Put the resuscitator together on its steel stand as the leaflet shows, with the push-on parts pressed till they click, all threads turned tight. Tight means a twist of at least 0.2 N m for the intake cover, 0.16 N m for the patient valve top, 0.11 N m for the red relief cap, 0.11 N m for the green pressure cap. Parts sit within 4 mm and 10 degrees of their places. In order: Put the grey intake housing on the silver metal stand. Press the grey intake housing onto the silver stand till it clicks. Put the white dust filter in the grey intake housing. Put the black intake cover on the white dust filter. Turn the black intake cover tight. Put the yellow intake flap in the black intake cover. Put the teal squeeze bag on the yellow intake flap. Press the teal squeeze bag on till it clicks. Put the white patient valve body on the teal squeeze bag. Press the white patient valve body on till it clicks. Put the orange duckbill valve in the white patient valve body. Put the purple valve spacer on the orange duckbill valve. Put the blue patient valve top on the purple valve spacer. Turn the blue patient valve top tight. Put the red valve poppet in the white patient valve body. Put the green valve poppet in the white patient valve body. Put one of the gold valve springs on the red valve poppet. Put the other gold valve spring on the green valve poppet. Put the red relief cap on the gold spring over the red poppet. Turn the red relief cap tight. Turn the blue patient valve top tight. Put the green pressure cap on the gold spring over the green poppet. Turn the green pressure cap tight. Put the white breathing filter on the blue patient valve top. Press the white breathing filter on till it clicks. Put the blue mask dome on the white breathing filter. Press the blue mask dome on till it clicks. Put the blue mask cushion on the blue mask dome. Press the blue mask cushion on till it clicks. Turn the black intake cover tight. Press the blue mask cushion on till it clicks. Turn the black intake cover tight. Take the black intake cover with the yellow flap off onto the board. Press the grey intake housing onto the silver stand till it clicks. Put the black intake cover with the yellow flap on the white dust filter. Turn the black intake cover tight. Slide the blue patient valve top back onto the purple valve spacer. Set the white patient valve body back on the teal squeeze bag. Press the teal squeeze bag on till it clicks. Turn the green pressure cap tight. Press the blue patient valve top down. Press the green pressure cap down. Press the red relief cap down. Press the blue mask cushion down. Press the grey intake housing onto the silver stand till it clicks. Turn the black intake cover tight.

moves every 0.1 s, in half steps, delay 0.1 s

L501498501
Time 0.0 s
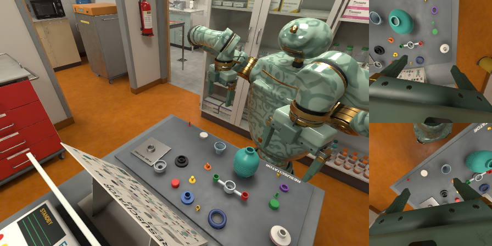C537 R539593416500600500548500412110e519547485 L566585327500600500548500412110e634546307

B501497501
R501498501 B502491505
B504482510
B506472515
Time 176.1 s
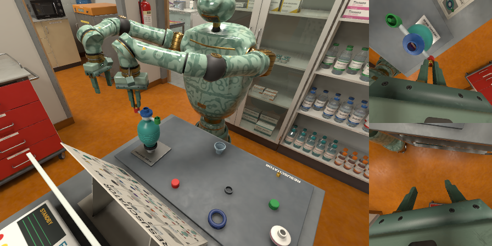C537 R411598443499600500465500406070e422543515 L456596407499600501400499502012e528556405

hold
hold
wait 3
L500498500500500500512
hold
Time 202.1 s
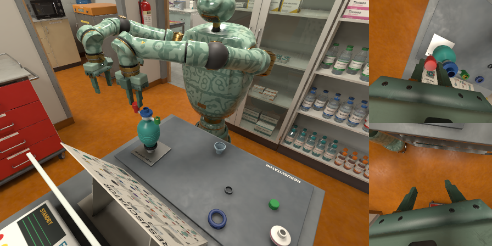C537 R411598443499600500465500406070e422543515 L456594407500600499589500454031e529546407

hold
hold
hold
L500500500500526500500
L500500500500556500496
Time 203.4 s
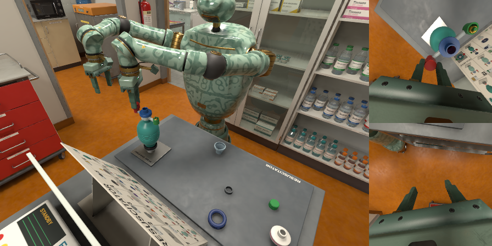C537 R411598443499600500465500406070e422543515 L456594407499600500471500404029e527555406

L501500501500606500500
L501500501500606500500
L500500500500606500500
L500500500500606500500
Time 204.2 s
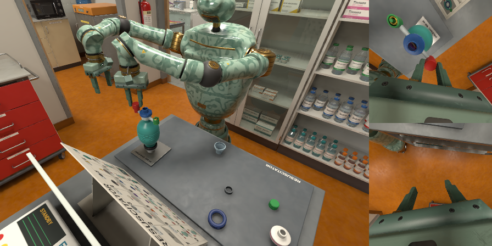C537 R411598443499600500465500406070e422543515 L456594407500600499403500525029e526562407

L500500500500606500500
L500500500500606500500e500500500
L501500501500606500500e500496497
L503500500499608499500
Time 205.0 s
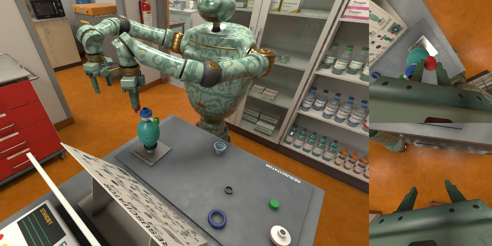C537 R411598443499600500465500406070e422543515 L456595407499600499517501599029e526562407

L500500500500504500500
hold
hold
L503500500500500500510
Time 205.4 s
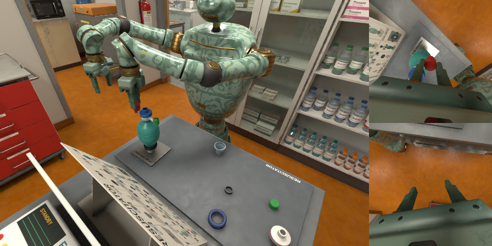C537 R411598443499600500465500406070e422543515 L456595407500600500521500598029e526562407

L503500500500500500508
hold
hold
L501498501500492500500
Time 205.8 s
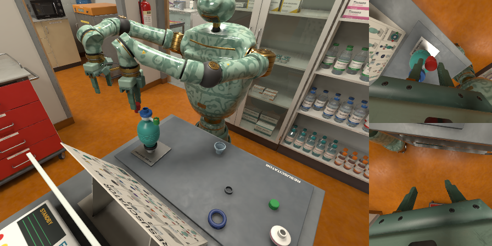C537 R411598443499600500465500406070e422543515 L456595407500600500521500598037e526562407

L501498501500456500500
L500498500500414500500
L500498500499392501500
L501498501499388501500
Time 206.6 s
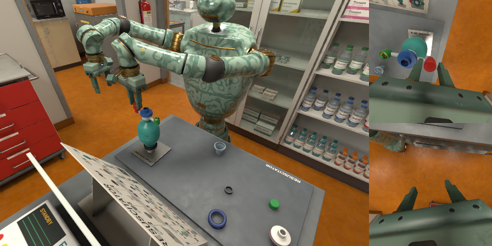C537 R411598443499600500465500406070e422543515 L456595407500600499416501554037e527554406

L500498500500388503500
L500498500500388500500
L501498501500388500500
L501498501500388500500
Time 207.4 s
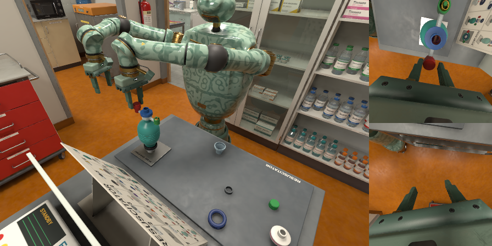C537 R411598443499600500465500406070e422543515 L456595407500600499450499413037e529546407

L501498499500388500500
L501500501500388500500e497500503
L501498501500388500500e500502500
L501500501501388501500e500504497
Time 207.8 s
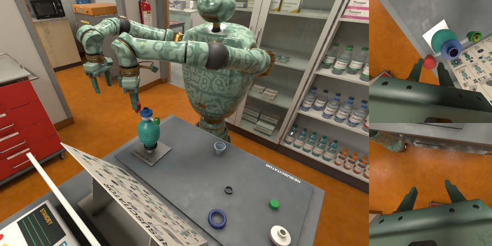C537 R411598443499600500465500406070e422543515 L456595407500600499528499404037e529546407

L501500501501386501500
L501498501500394500500e503500500
L501498501500432500500
L500498500
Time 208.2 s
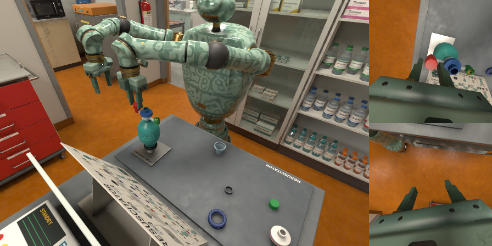C537 R411598443499600500465500406070e422543515 L456595407500600500587500450037e529546407

hold
hold
hold
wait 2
L506500503499500501497
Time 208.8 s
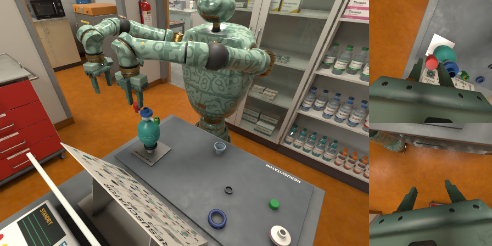C537 R411598443499600500465500406070e422543515 L456595406500600500589500454037e529546407

L507500504499500501496
hold
L503498503500500500497
hold
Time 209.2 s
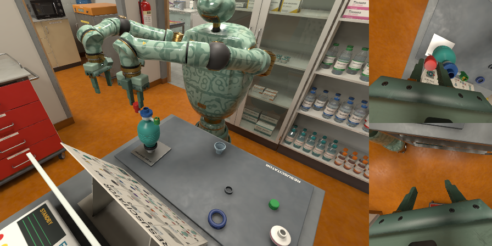C537 R411598443499600500465500406070e422543515 L457595407499600499589500454030e530546406

L501498501500500500497
hold
hold
L501500501500526500496
L501500501499556499509
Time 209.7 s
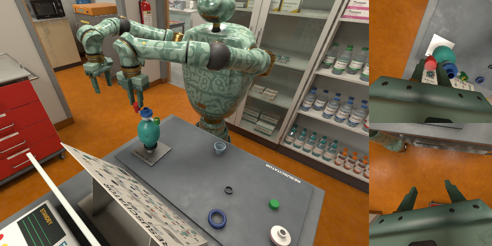C537 R411598443499600500465500406070e422543515 L457595407499600499588500453030e530546405

L501500501499582499500
L500500500499598499500
L501500499500604500500
L503500500500604500500
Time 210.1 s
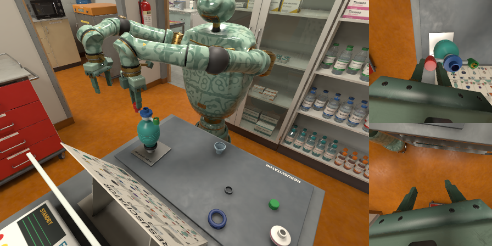C537 R411598443499600500465500406070e422543515 L457595407499600499545499410030e529550404

L501500501499606499500
L500500500499606499500
L500500500499606499500
L501500501499606499500
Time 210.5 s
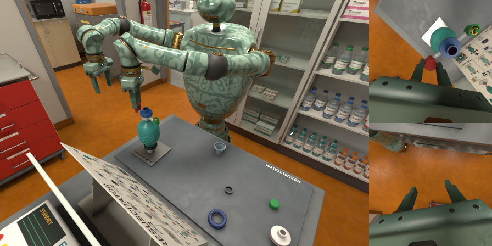C537 R411598443499600500465500406070e422543515 L457595407499600500470499404030e528555404

L501500501499606499500
L501500501499606499500
L501500501500606500500
L501500501500606500500
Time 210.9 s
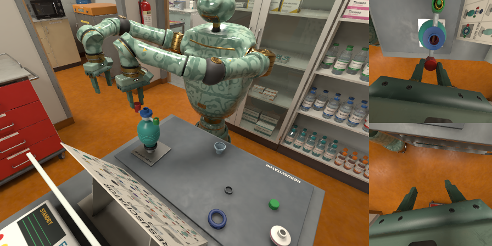C537 R411598443499600500465500406070e422543515 L457595407499600499412499452030e527560405

L500500500499604499500
L500500500499604499500e493510507
L501500501499606499500e499504501
L503500500499606499500e501502499
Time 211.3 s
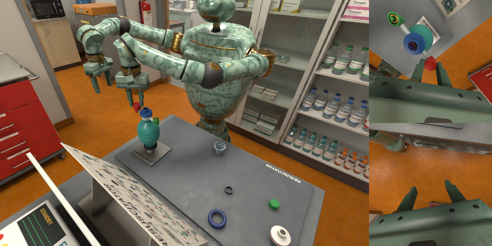C537 R411598443499600500465500406070e422543515 L457595407499600499403500526030e526563406

L503500500499606499500e497500500
L500500500500606497500e498500504
L501500501501606499500e499500501
L501500501500606500500e500500497
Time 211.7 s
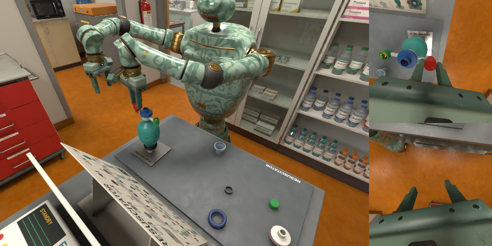C537 R411598443499600500465500406070e422543515 L457595407500600499449501586030e526563406

L501500499500604500500e501502499
L501500499499598499500
L501500501499564499500
L501500501500526500500
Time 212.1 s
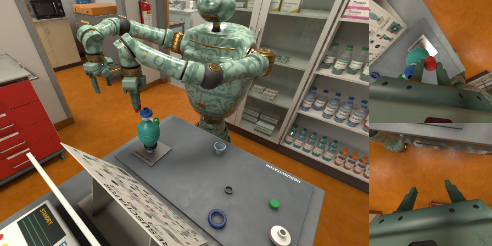C537 R411598443499600500465500406070e422543515 L457595407499600499517501599030e526564406

hold
L501500499500500500500
hold
L500500500500500500510
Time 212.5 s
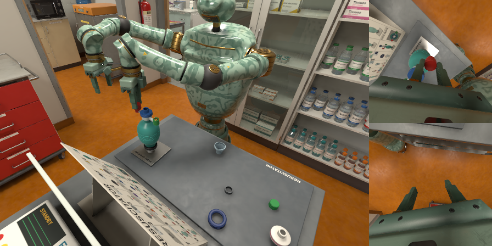C537 R411598443499600500465500406070e422543515 L457595407499600499522501598030e526564406

L500500500500500500507
hold
hold
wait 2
L501498501500492500500
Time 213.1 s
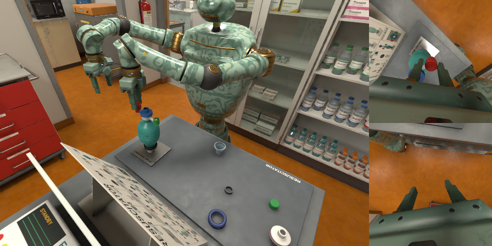C537 R411598443499600500465500406070e422543515 L457595407499600499522501598037e526564406

L501498501500456500500
L503498500499414501500
L503498500499392501500
L501500501501388501500
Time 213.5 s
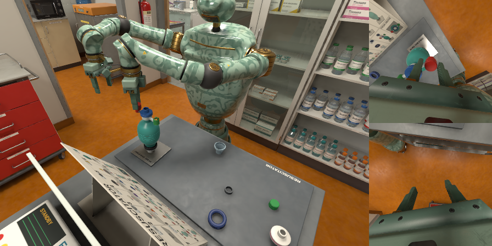C537 R411598443499600500465500406070e422543515 L457595407499600499481501598037e527561405

L500498500501388501500
L500498500501388501500
L501498501500388503500e506470495
L501498501499388501500
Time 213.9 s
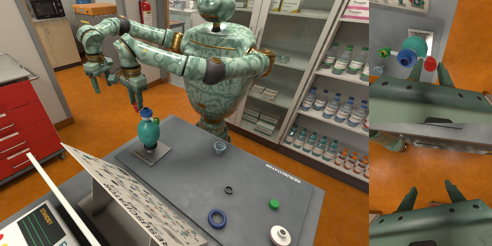C537 R411598443499600500465500406070e422543515 L457596407499600499416500554037e528556404

L501498501500388500500
L501498501501388501500
L501500501501388501500
L503498500501388501500
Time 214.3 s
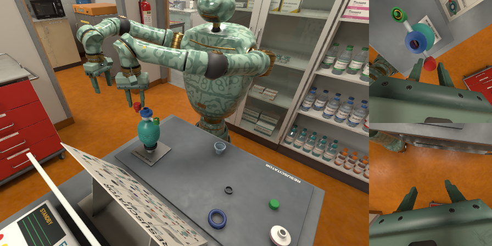C537 R411598443499600500465500406070e422543515 L457596407499600499403499476037e529551404

L501498501501388501500
L501498501500388500500e505470509
L500498500500388500500
L501498499500388503500e500482503
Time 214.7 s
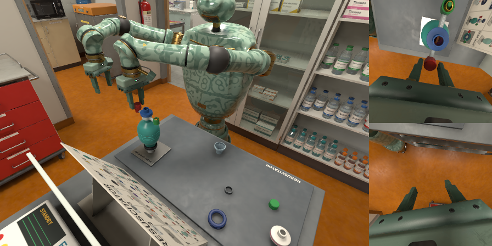C537 R411598443499600500465500406070e422543515 L457596407500600499450499413037e530546406

L501498501500388503500e501496499
L503500500501388501500
L501500501501388501500e497502500
L501500501500388500500e500504500
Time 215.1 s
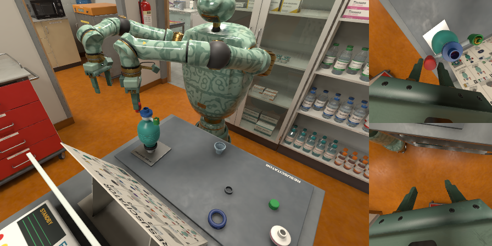C537 R411598443499600500465500406070e422543515 L457596407499600499529499404037e530545406

L500500500501388501500e501502499
L501498499501396501500e499500499
L503498500500432500500
L501500501
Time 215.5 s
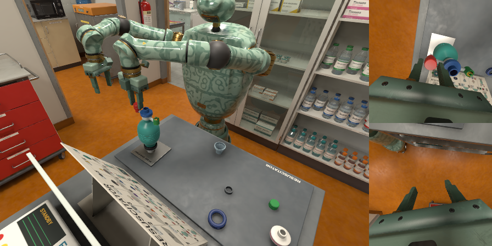C537 R411598443499600500465500406070e422543515 L457596407499600499587500450037e530545406

L500496500500496500500
L501498501
hold
hold
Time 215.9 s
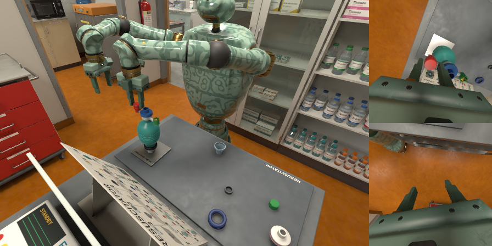C537 R411598443499600500465500406070e422543515 L457596407500600499589500455037e530545406

hold
L500500503500500500497
L501500504
L501500504499500501497
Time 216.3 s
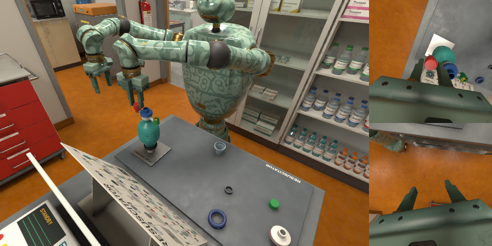C537 R411598443499600500465500406070e422543515 L457596407500600499589500455034e530545406

hold
L501498499501500501497
hold
L501498501500500500500
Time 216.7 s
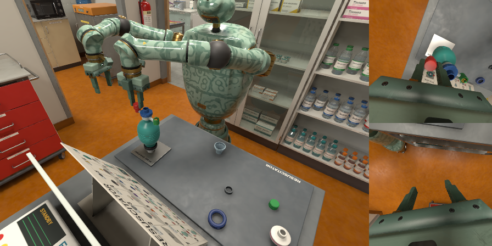C537 R411598443499600500465500406070e422543515 L457596407499600499589501454029e530545405

hold
hold
L500498500500500500496
L500498500500500500509
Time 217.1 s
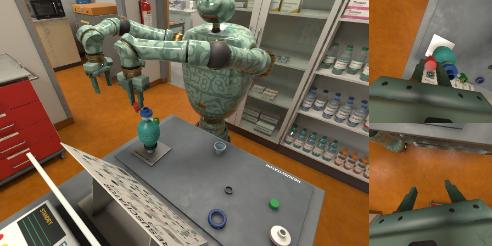C537 R411598443499600500465500406070e422543515 L457596407499600499589500454029e530545406

hold
L501498501500504500500
L501500501500528500500
L501500501500556500500
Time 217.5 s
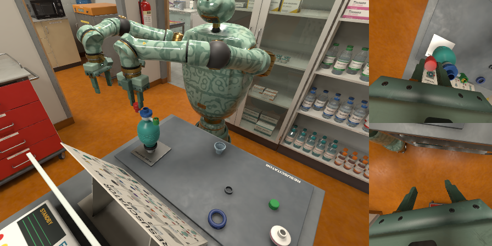C537 R411598443499600500465500406070e422543515 L457596407499600499585500448029e530545406

L501500499500582500500
L501500499499600499500
L501500499499610499500
L501500501499612499500
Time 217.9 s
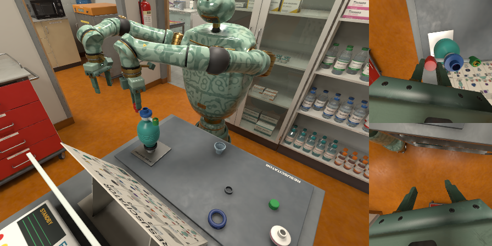C537 R411598443499600500465500406070e422543515 L457596407499600499534500406029e530550404

L501500501499610499500
L501500501499612499500
L500500500499612499500
L500500500499610499500
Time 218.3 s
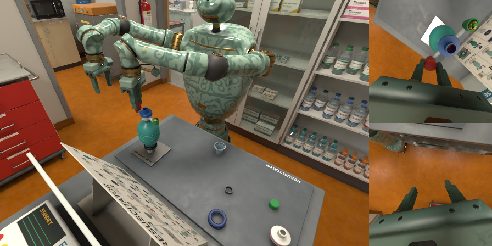C537 R411598443499600500465500406070e422543515 L457596407499600499456499410029e529555404

L501500501499612501500
L501500501499612501500
L500500500499612499500
L500500500499612499500
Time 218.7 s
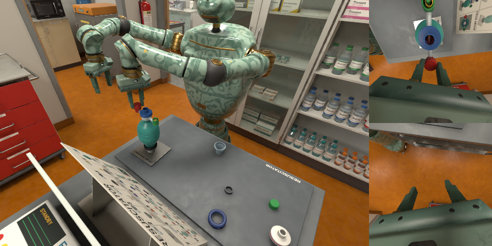C537 R411598443499600500465500406070e422543515 L457596407499600499405499470029e528560404

L501500501499610499500
L501500501499604499500
L501500501499566499500
L501500501500526500500
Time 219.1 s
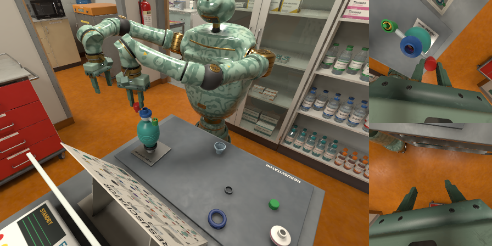C537 R411598443499600500465500406070e422543515 L457596407499600499407500536029e526564405

hold
hold
L500500500500538500507e503496500
L500500500499576499500e504498502
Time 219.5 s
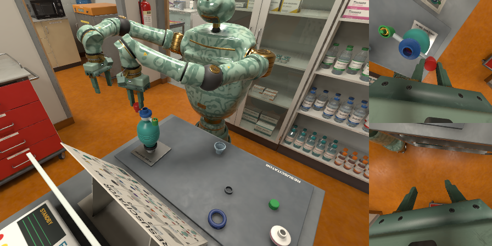C537 R411598443499600500465500406070e422543515 L457596407499600499412499547029e527564405

L503500500499592499500e500500500
L503500500499594499500e501500499
R500498500 L501500499499596499500e500498500
L501500499499594499500e499500501
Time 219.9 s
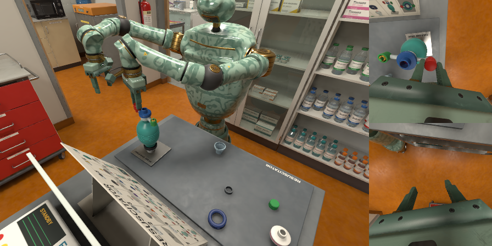C537 R411598443499600500465500406070e422543515 L457596408499600500460500592029e527564405

L501502499499582499500
L501502499499566499500e501498499
L501504499497554500500
L501504499497544500500
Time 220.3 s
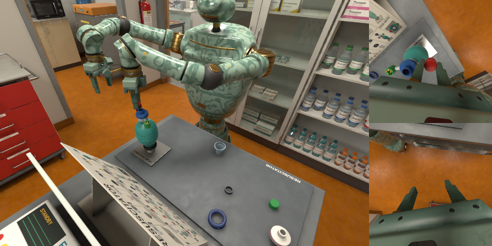C537 R411598443499600500465500406070e422543515 L457596408499600500509500600030e527564405

L500504497499528499507
hold
R500500500
hold
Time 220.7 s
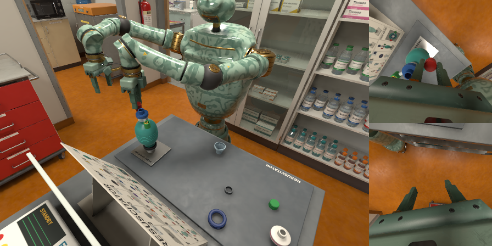C537 R411598443499600500465500406070e422543515 L457596408499600500521500598030e526564406

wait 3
L501502499499496501500
L500500500499490501500
L499500499497484503500
L499502499496480501500
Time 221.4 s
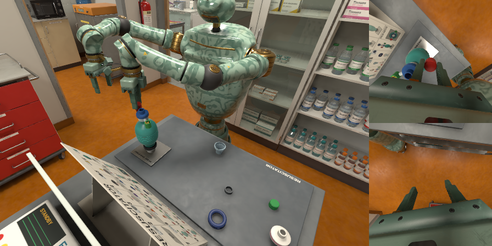C537 R411598443499600500465500406070e422543515 L457596408498600499515501599030e526564405

L499502496496476501500
L499502496494474503500
L499502496496472504500
L499502496496472504500
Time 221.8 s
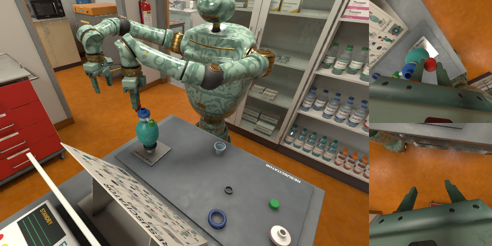C537 R411598443499600500465500406070e422543515 L456596407497600496498504600030e527563405

L499502496494474503500
L499502496494476503500
L499502496496478501500
L499502496497482503500
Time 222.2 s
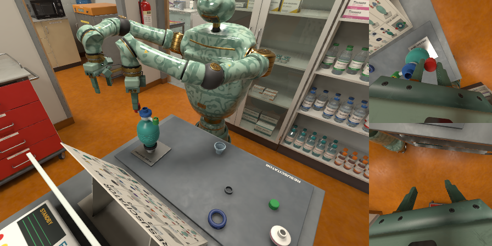C537 R411598443499600500465500406070e422543515 L456596406496600493481506598030e527563405

L500502497497488503500
L501502499499492501500
hold
hold
